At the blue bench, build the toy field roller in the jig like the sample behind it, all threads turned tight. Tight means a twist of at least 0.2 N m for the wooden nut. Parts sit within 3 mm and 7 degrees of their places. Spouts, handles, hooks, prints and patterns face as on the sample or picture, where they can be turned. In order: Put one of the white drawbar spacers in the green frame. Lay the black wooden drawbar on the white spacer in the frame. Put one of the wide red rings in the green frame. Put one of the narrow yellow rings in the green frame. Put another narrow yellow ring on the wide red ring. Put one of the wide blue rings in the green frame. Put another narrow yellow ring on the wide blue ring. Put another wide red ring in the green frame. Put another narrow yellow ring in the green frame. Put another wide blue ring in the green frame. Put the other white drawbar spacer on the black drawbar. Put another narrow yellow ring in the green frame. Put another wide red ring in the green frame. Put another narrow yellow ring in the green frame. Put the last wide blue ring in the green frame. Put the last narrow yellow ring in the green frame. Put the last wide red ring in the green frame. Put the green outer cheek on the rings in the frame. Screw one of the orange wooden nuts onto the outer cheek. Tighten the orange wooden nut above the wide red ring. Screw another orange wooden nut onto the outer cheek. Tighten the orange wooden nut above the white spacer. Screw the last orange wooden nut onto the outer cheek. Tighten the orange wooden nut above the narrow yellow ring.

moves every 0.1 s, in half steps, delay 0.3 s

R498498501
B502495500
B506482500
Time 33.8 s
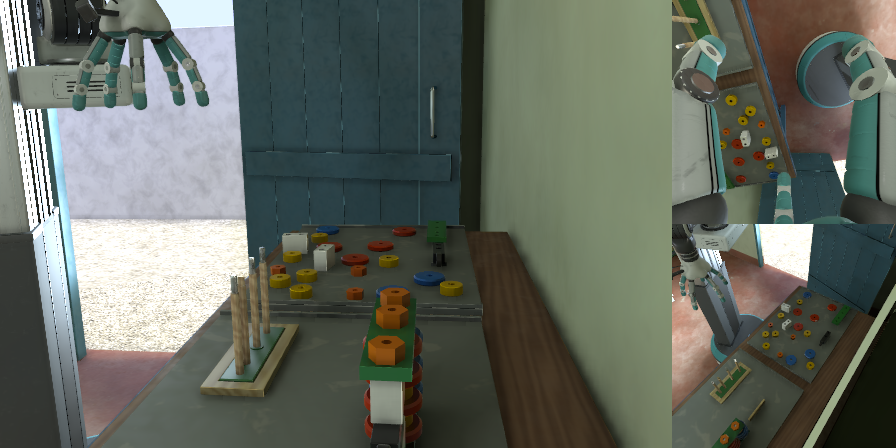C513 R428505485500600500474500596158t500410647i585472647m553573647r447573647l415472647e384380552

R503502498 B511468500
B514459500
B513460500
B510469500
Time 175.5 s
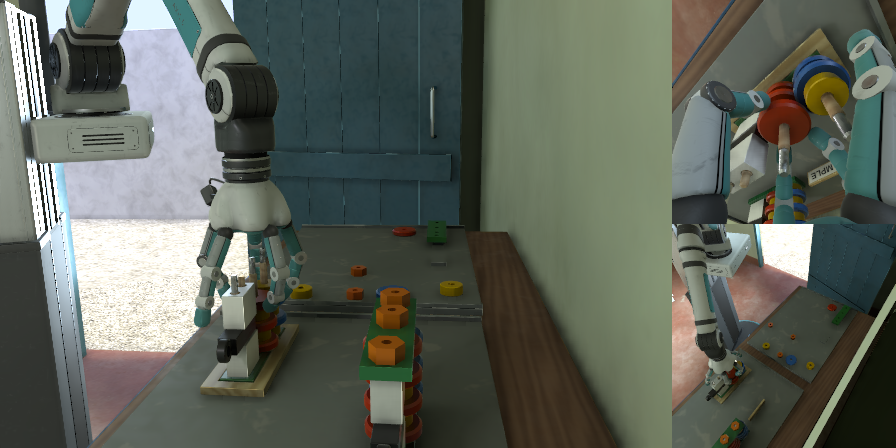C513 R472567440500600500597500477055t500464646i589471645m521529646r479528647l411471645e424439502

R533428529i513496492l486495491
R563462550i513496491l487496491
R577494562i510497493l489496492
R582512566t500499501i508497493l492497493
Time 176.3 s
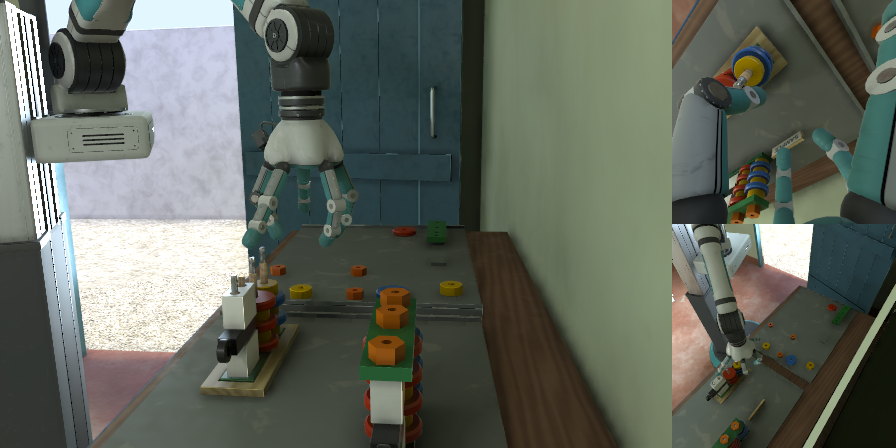C513 R494551457499600500597501477067t500458647i611464631m524533647r475533647l390464632e430433514

R578534564i501500500
R577536565
R577536565
R576534563
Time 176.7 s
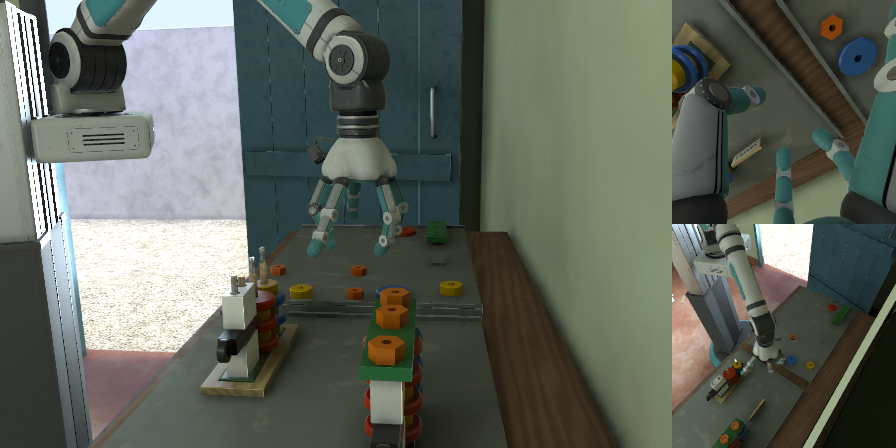C513 R512559471499600500597501477067t500458647i613463629m524533647r475533647l389464630e441441519

R576534563
R577536562
R575536562
R569536556
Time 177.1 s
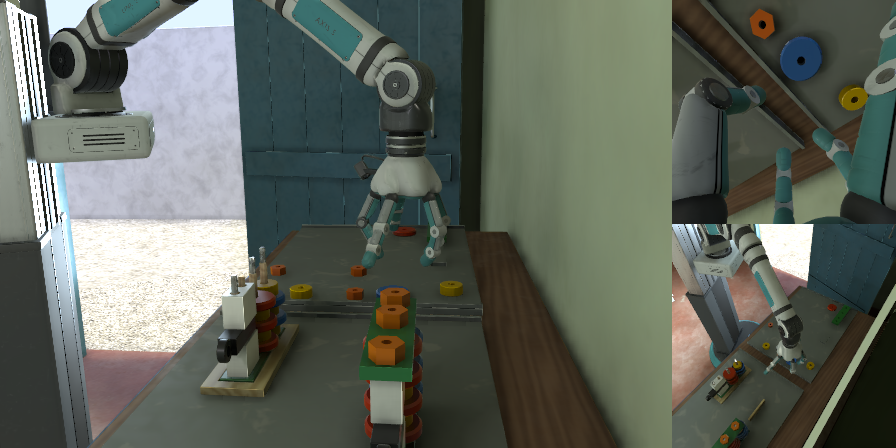C513 R529568486499600500597501477067t500458647i613463629m524533647r475533647l388464630e451452525

R547534541
R525528524
R510514508
R501502502
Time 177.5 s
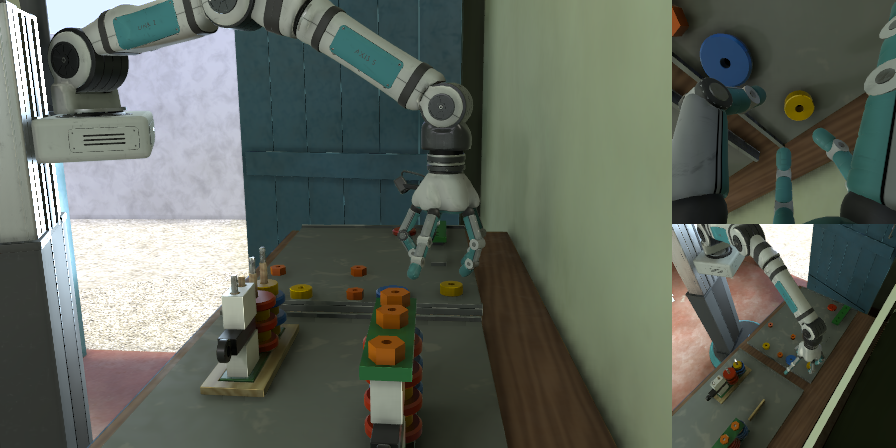C513 R544576497499600500597501477067t500458647i613463629m524533647r475533647l388464630e459468530

hold
hold
R497508502t500503500m499499500r501498500l499500499
R497518502t500506500m497496500r504496500
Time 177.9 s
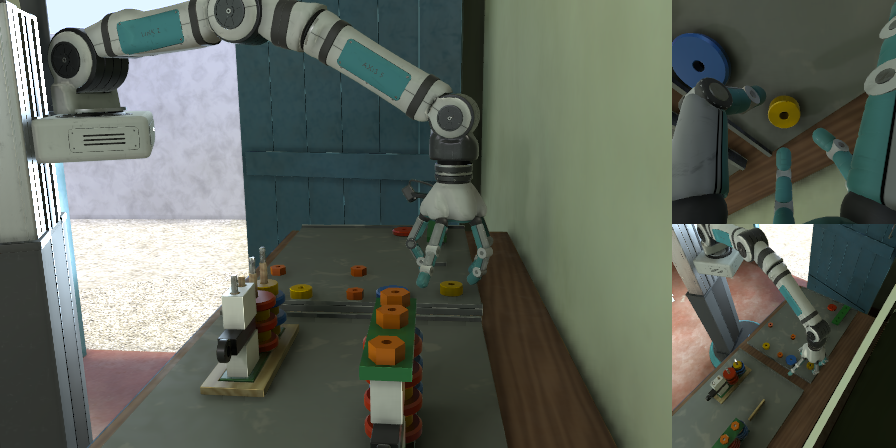C513 R546579498500600500597500477067t500458647i613463629m524533647r475533647l388464630e460471531

R497520502t500509500m495493500r505493500
R498516501t500510500m494491500r507491500
R498514501t500511500m493491500r507491500
R498510501t500506500m493491500r507491500
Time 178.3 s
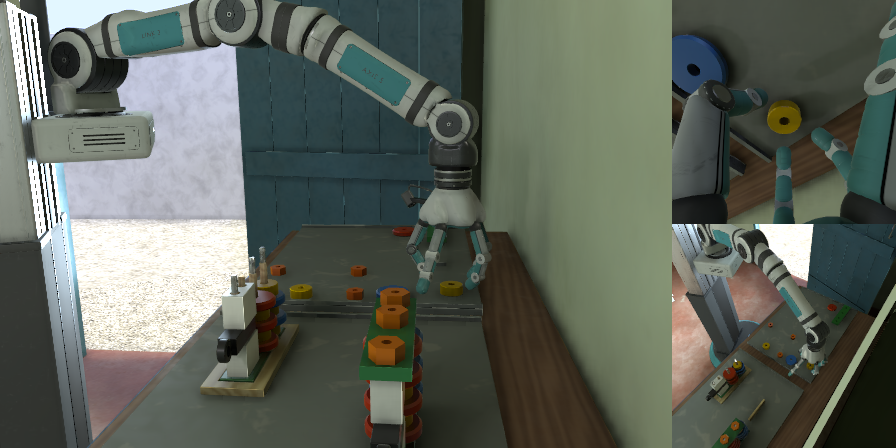C513 R546582499500600500597500477057t500464647i613463629m522530647r478530647l389464631e460473531

Rt500506500m497496500r503495500
Rt500503499m499498499
Rt500505498i499500501m499498498r502498498
Rt500507496i497501503m497495497r504495496l501500501
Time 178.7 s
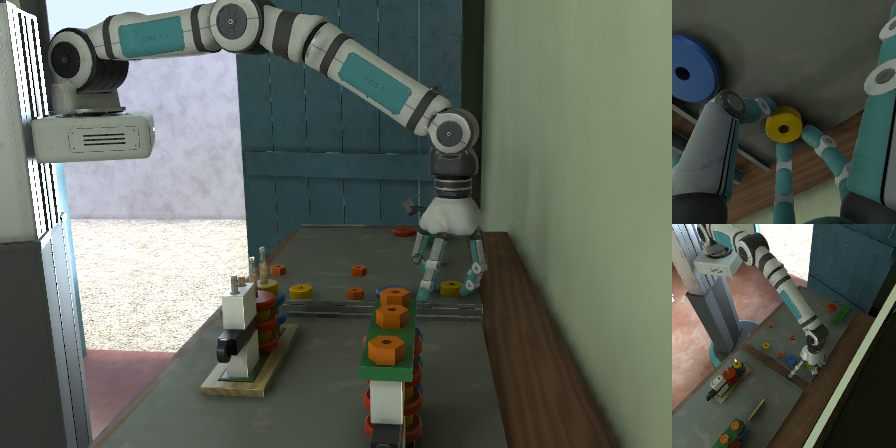C513 R546585499500600500597500477036t500474647i613463629m515521647r485521647l390464631e461475531

Rt500509496i493502506m495493497r505493496l505501504
R496494500i493502506l507502506
R496478500i493502505l507502505
R491458496i494502505l506502505
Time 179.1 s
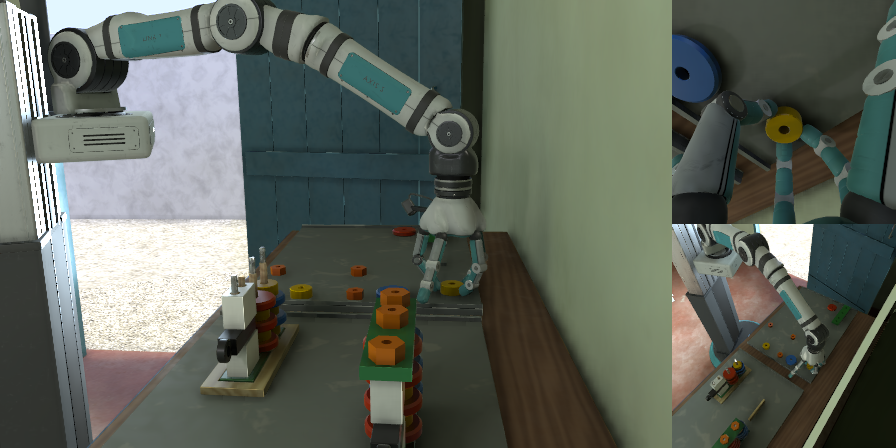C513 R546585499500600500597500477034t500475646i610464632m515520646r486520646l391465633e461475531

R470444479i494502504m496494497l505502503
R447440460500498500500i494502504l505502504
R429446448
R420454442i495502503l504501502
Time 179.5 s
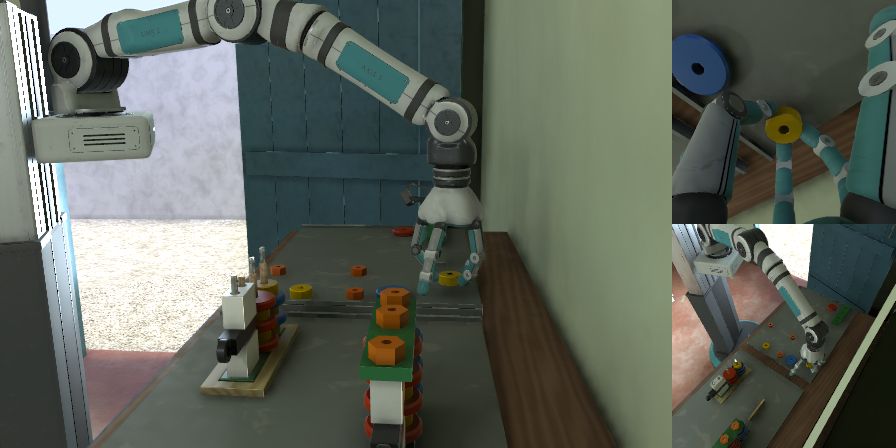C513 R544579498500600500597500477034t500475646i603466637m514520646r486520646l398467639e460471530

R418460438500498500500i495502503r505494497l499500499
R418460438
R418460438i496501502
R420460437
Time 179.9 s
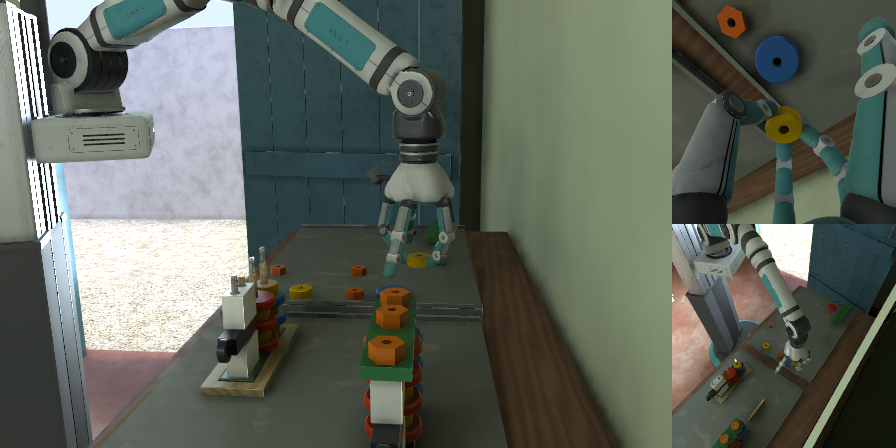C513 R526567483501600500598499479034t500475646i596469642m515520646r486520646l405469643e450450524

R418462438501498502500
R419462440i497501501m495495497
R418462438
R418464438498498501500
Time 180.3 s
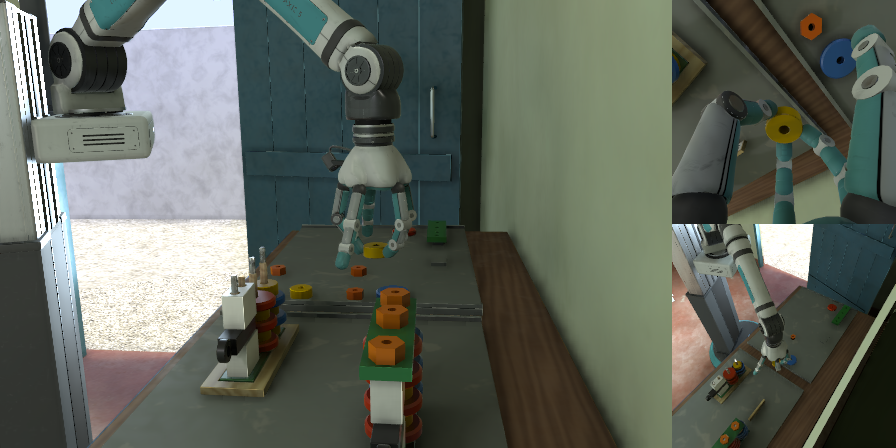C513 R509559469500600500598500479033t500475646i592470644m515520646r486520646l405469643e439439518

R415468438
R415474438
R416480439
R423484442500498500500
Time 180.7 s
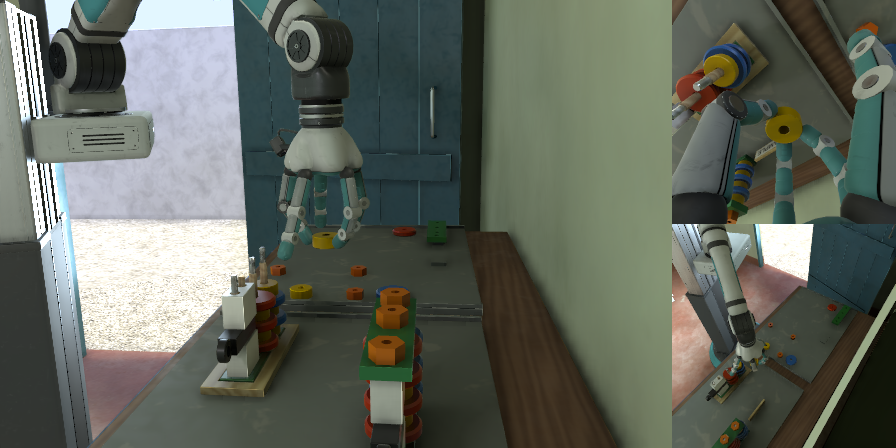C513 R493552457500600500598500481034t500476646i589471645m514520646r486520646l405469643e431433515

R439492456
R459496469
R479496485
hold
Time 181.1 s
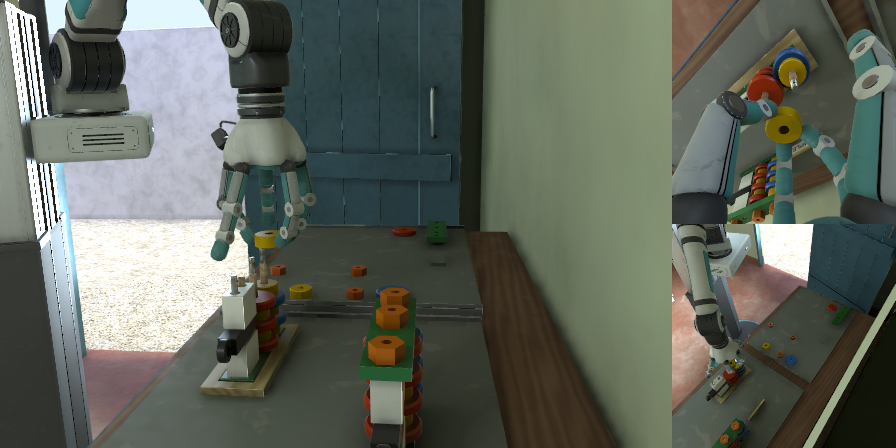C513 R476548443501600501598500482034t500476646i589471645m514520646r486520646l405469643e422430510

R499498503498500501500
hold
R499500503
R498510501
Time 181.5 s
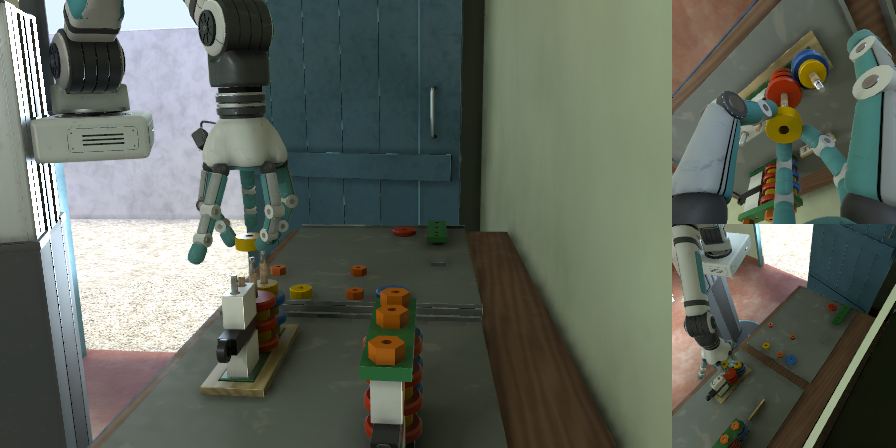C513 R472548440500600500598500482034t500476646i589471645m514520646r486520646l405469643e420429508

R500520500
R500526500
R498530501
R497536502
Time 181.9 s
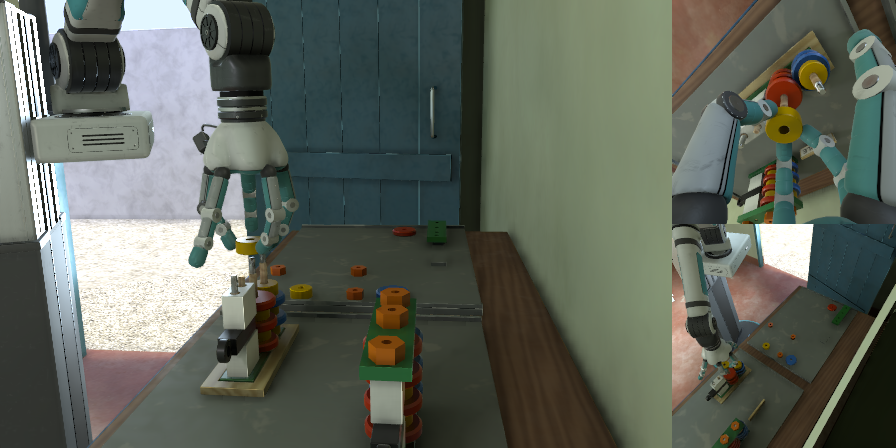C513 R472551440500600500598500482034t500476646i589471645m514520646r486520646l405469643e420431507

R499542503
R499542503
R498536501r505495497
R498518501
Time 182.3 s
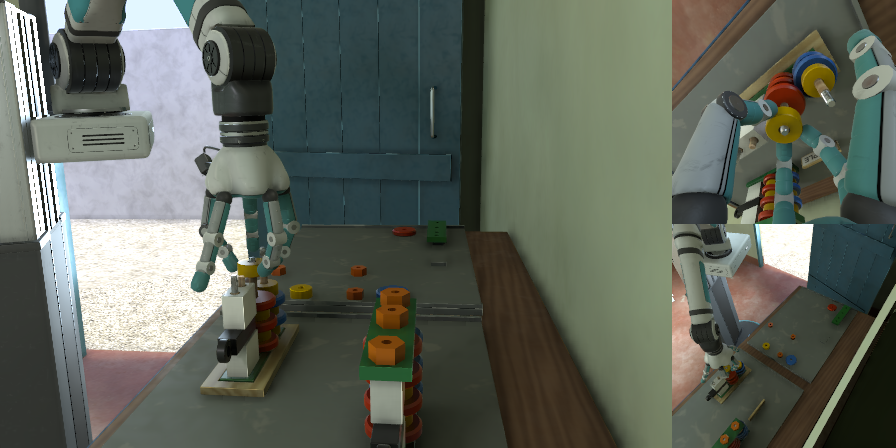C513 R472559440500600500598500482034t500476646i589471645m514520646r486520646l405469643e422435505

R498504501
hold
hold
Rt500506497m496496497r504496498l496499498
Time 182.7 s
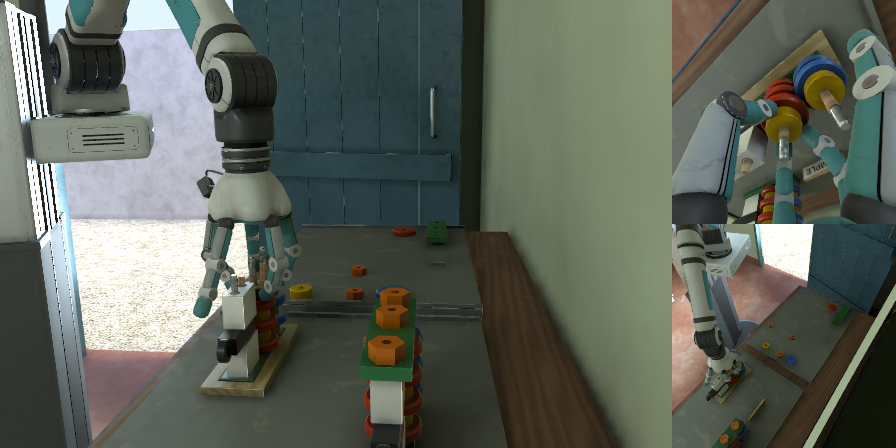C513 R472564440500600500598500482034t500476646i589471645m514521646r486520646l405469643e424438503

Rt500502499m499498499r501499499l499499499
R498500501t500499500m500501500r500501500l501500500
R499496503l501500501
R498480504t500499500m500501500r500501500l503501502
R499460503t500499500m501501500r499501500
R502436506500498500500t500497500i504499498m502503500r498502500l497499499
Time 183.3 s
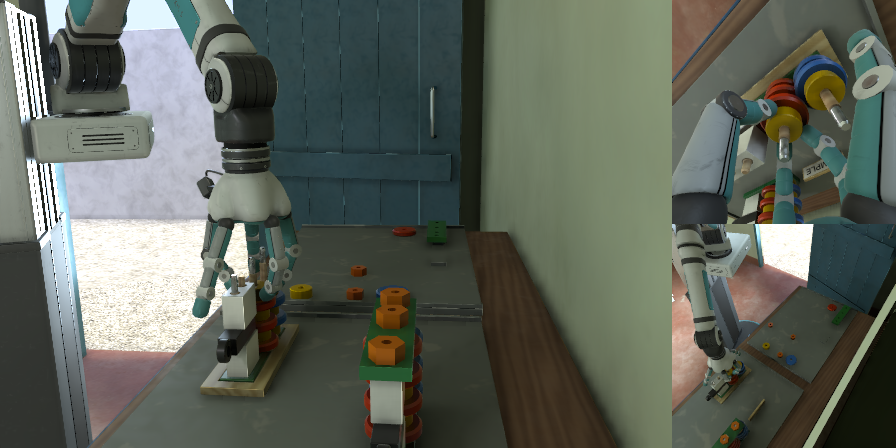C513 R472564440500600500598500482035t500475646i589471645m515521646r485521646l405469643e424438503

R510420515500496500500t500494500i511497494m504505500r496505500l491497494
R532438539500488500500t500491500i513496492m506507500r494507500l488496491
R554470563500480500500t500489500i513496492m507509500r493509500l493498494
R563496574501476502500t500489500i511496492m507509500r493509500l490497492
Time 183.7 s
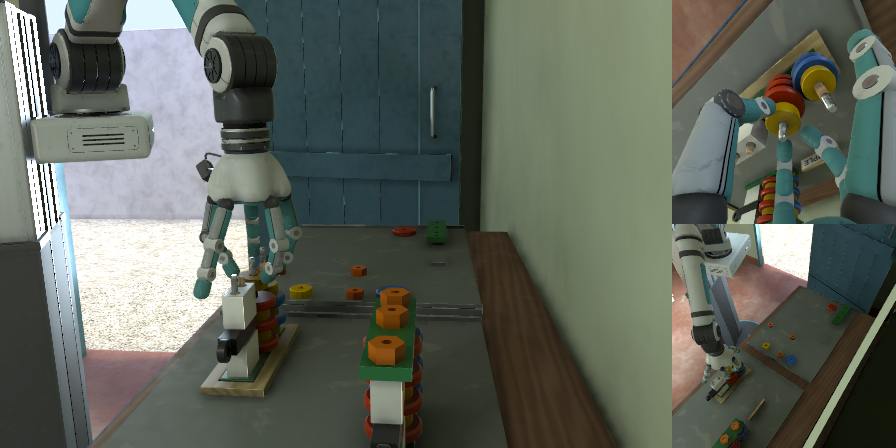C513 R473556441500600500598500482039t500473647i590471645m516523646r484522647l406469644e422433506

R564510575500476500500t500489500i509497493m507509500r493510500
R564520575502476499500i507498494r495507500
R563526574502476499500r497504500
R561532570500476500500i503499498l496499496
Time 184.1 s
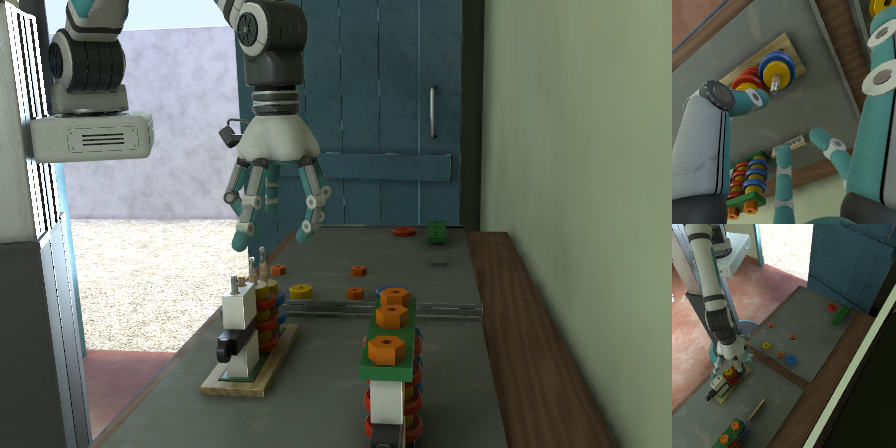C513 R483548452500600500600500495062t500460647i605466635m523532646r477531647l398467638e425428513

R558540570500478500500l497499497
R555546567502478499500
R553550566501478497500l497499497
R554552563499480498500
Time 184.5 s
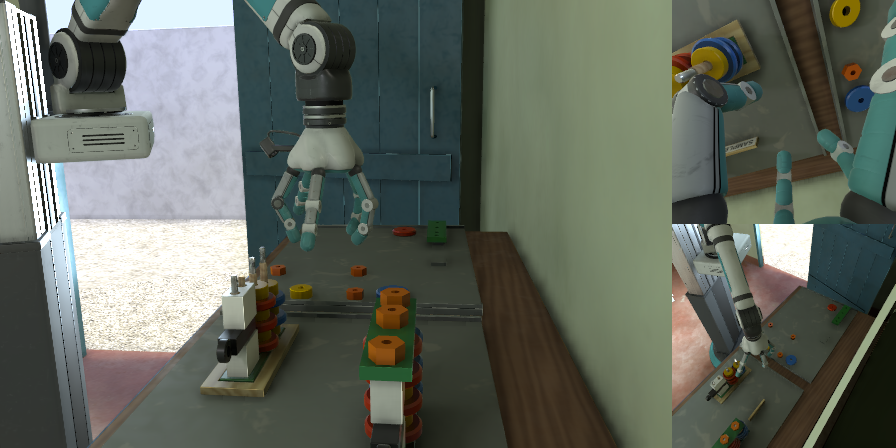C513 R498554468499600500599501514078t500453647i612464630m527538646r473538647l390464632e433431519

R552552564500480500500
R550552561501480497500l497499497
R544550555501482497500
R529542538500488500500
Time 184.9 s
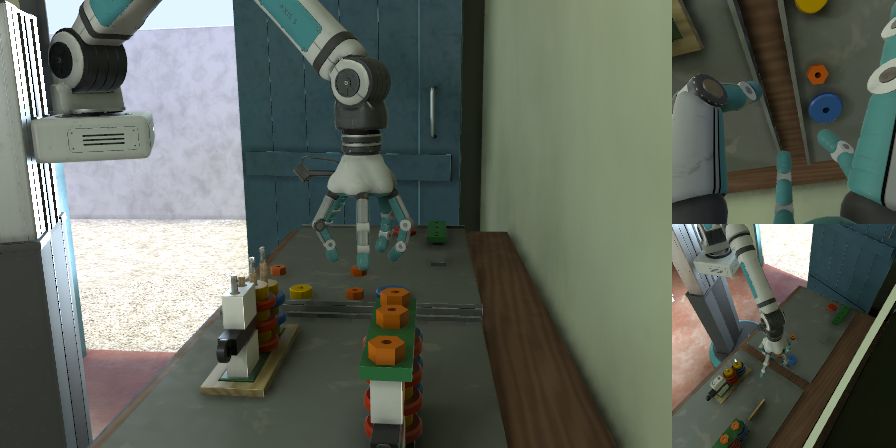C513 R510566483499600500595501530078t500453647i613464629m527538646r473538647l389464631e442439523

R515530519
R504516507
hold
hold
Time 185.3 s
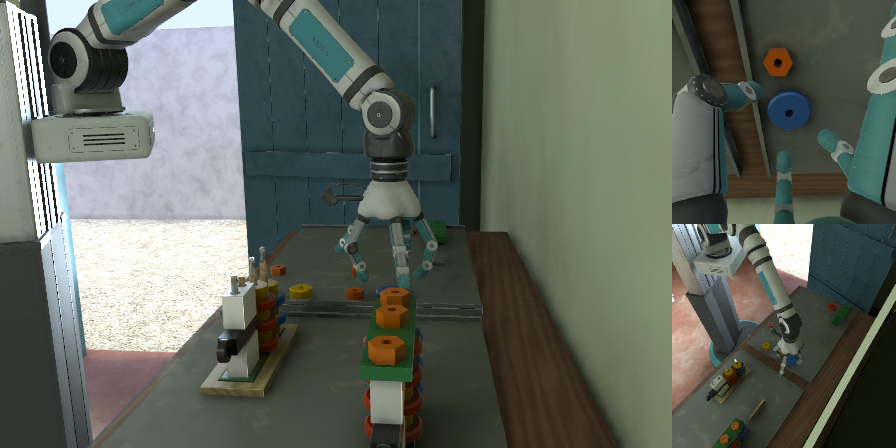C513 R520577495499600500591501542078t500453647i613464629m528538646r473538647l388464631e450448527

hold
R498512501t500504500m498497500r502497500l499499499
R498526501t500507500m496495500r504494500
R498526501t500510500m494492500r506492500
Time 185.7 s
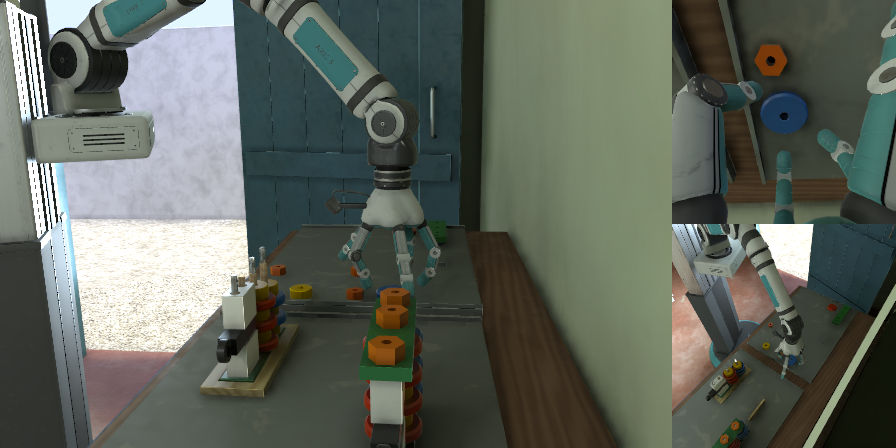C513 R521580495500600500591500543078t500453647i613464629m528538646r473538647l388464630e451450528

R498516501t500511500m494491500r507491500l499500499
R498506501499498498500t500501500m499499500r501499500
R497502502t500505499i498500502m498497499r503496499l501501501
Rt500508497i495501505m496494498r505493498l503501503
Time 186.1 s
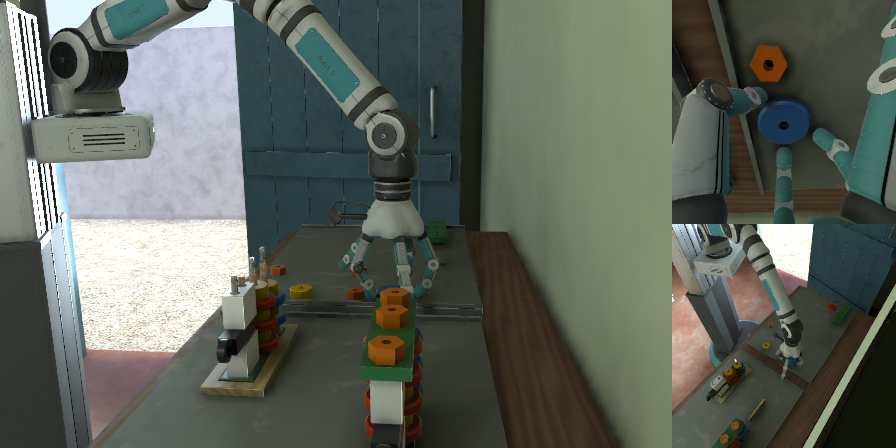C513 R521585495499600500591501542062t500462647i613464629m523532647r477532647l388463630e453453527

Rt500510497i494502505m495493498r506492498l506502505
Ri494502505l507502505
R496496500i494502505l507502505
R496480500i494502505l506502504
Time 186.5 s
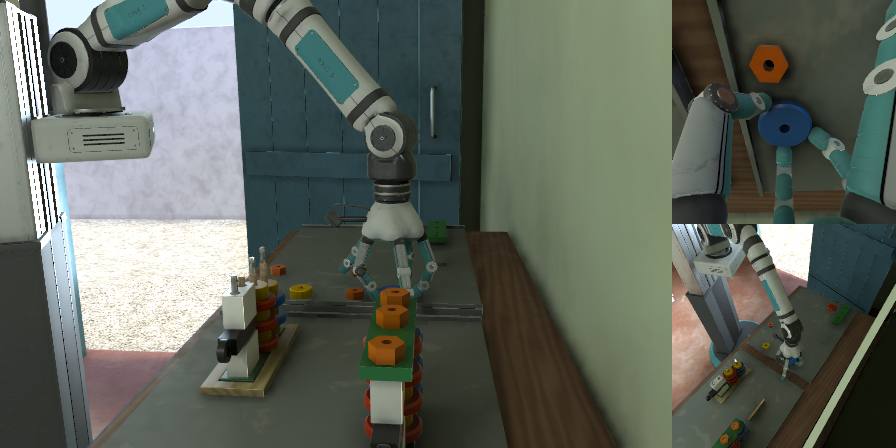C513 R521585495500600500590500543052t500467646i609464633m521529646r480528646l392465634e453453527

R492458495500502500500i494502505m496494498l506502504
R475438480500510500500l507502504
R456430464500518500500l507502504
R440434450500524500500l506502504
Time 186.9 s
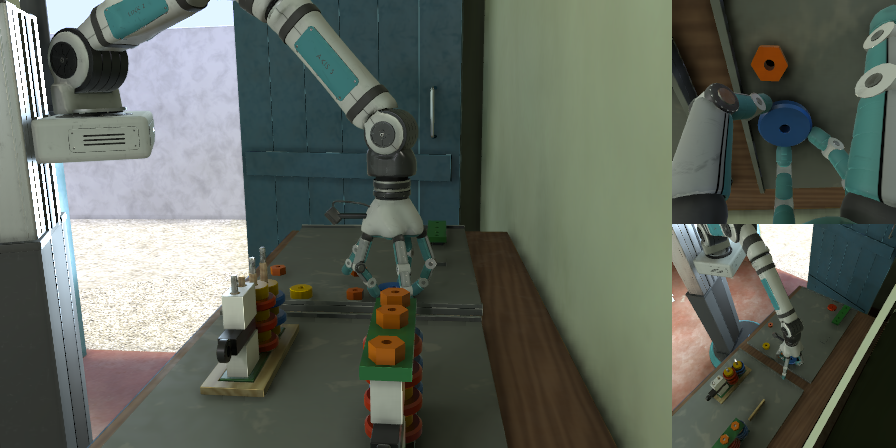C513 R521581495500600500590500543052t500467646i602467638m520528646r480528646l400468639e451450527

R433440443501526502500l506502503
R431444440501528502500
R431444440500528500500
R429444441500528500500
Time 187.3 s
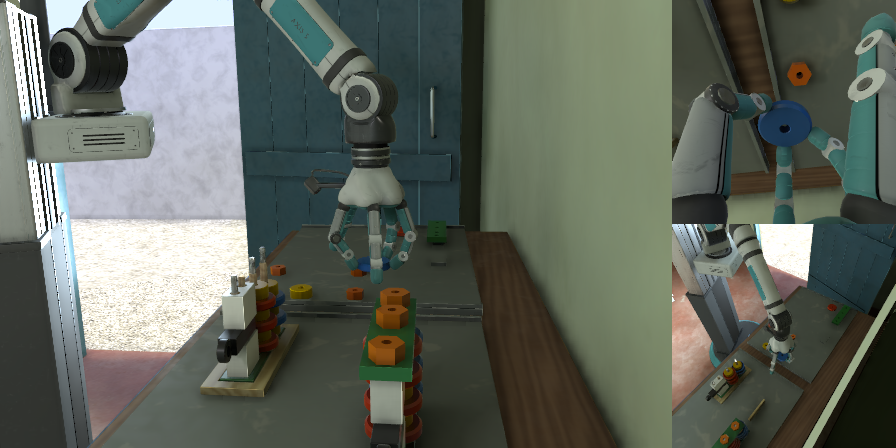C513 R511569486500600500596500529052t500467646i600467640m520528646r480528646l407470643e445440525

R428446439500528500500
R427450437499530503500
R427454437499530503500
R426464440500530500500
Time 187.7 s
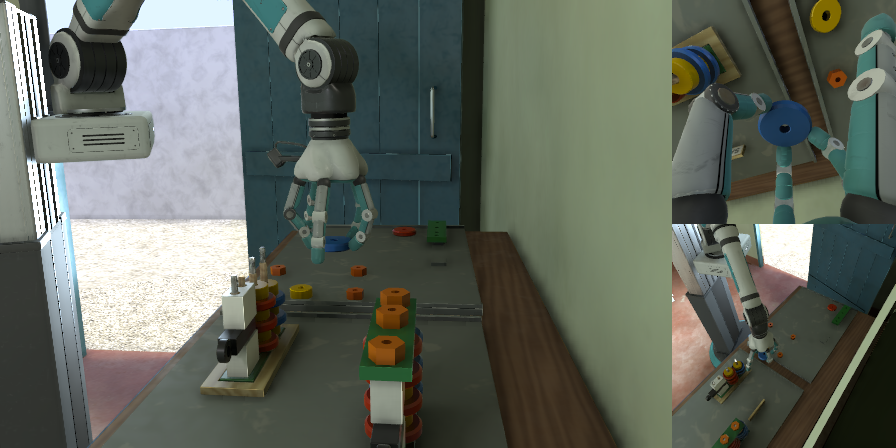C513 R496556472501600500600499508052t500467646i600468640m520528646r480528646l411471645e433431521

R430474442500528500500
R448492455498520501500
R470508474498512501500
R486510490
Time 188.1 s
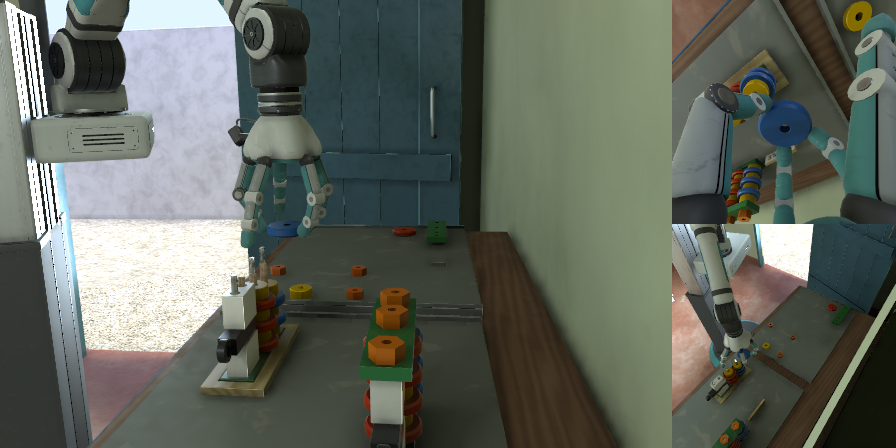C513 R478547457500600500598500482052t500467646i600468640m520528646r480528646l411471645e421424516

hold
hold
hold
R497506502
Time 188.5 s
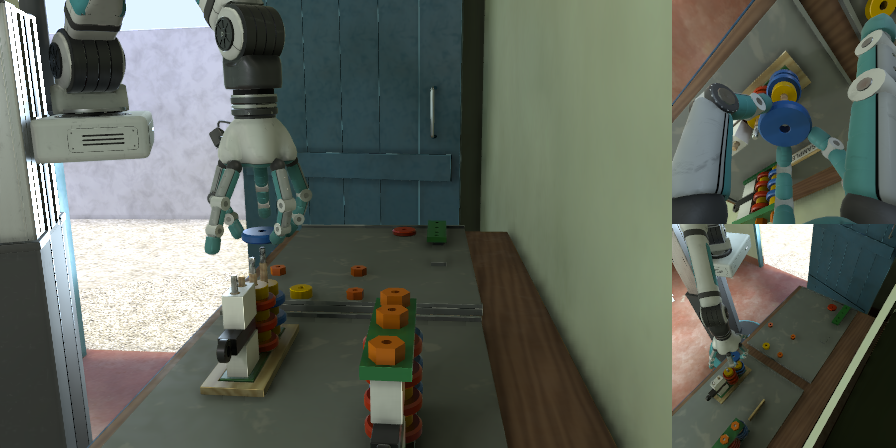C513 R474549453500600500597500477052t500467646i600468640m520528646r480528646l411471645e420425514

R496518500
R497526502
R497528502
R497534502r505495498
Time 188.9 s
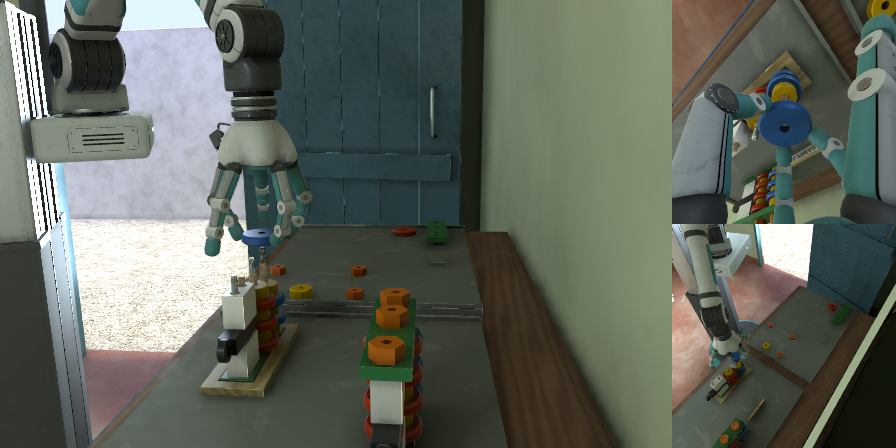C513 R474551453500600500597500477052t500467646i600468640m520528646r480528646l411471645e421426513

R498540501
R499540503
R499532503
R498516501
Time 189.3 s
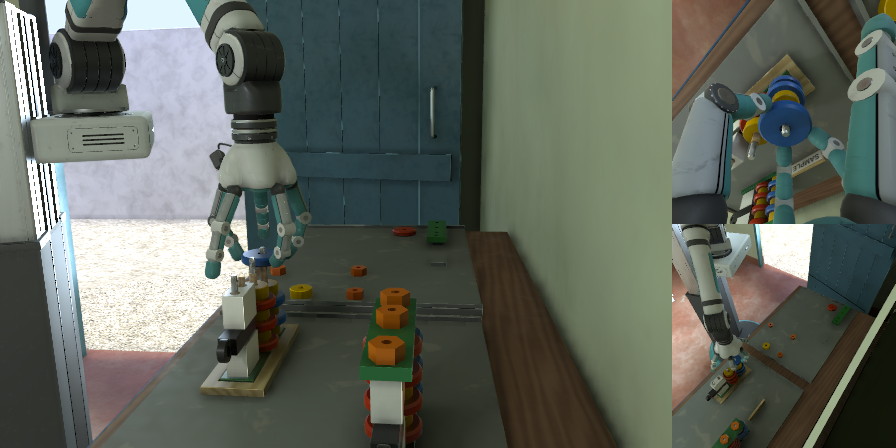C513 R473559453500600500597500477052t500467646i600468640m521528646r481528646l411471645e423429511

R498504501
hold
hold
Rt500505498m496495498r503496498
